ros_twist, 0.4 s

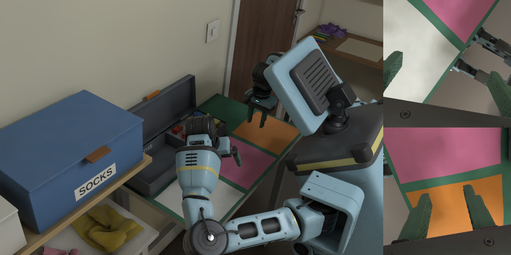R 452 -94 133, 1 0 -100, 100 -3 1, 42. L 424 216 148, -14 -46 -88, -86 -38 33, 110. Base. Camera 3 1065 966, 44 -68 -59, -82 -57 6

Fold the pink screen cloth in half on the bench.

right_twist: {linear: {x: 0.000, y: 0.000, z: 0.000}, angular: {x: 0.00, y: 0.00, z: 0.00}}
right_gripper: {position: 0.042}
left_twist: {linear: {x: -0.042, y: -0.137, z: 0.026}, angular: {x: 0.36, y: -0.28, z: -0.58}}
left_gripper: {position: 0.110}
cmd_vel: {linear: {x: 0.000, y: 0.000}, angular: {z: 0.000}}
